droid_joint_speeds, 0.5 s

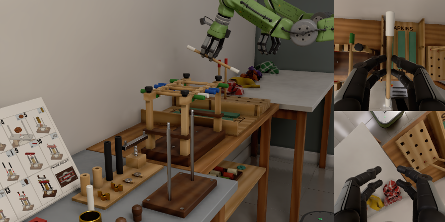R joints 21 -6 81 39 120 150 42, 504 -348 1037, 1 3 -100, 56 83 4, 33, tips 18 -25 147, 18 25 147, -18 24 146, -18 -25 147. L joints 7 -12 81 52 143 123 -137, 593 235 1082, 39 -5 -92, 0 -100 6, 6, tips 18 10 146, 18 -12 146, -18 -12 146, -18 10 146. Torso joints 789. Base. Camera -85 1771 1301, 48 -84 -26, -87 -49 -2

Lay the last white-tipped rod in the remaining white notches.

[0.00, -0.01, 0.00, 0.00, 0.00, 0.00, 0.00, 0.74, 0.000, 0.000, 0.000, 0.000, 0.000, 0.000, 0.000, 0.000, 0.000, 0.000, 0.000, 0.000, 0.37, 0.90, -0.38, -0.93, -0.25, 0.24, -0.58, 1.00, 0.000, 0.000, 0.000, 0.000, 0.000, 0.000, 0.000, 0.000, 0.000, 0.000, 0.000, 0.000, 0.000, 0.000, 0.000, 0.000]
